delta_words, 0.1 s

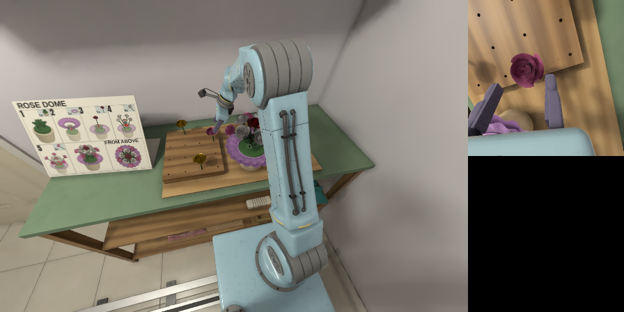R -80 449 572, -45 89 -3, -6 0 100, 60. Camera 1369, 0 77 64, 100 0 0

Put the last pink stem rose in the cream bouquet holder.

R left 5 down 8 tipaway 0
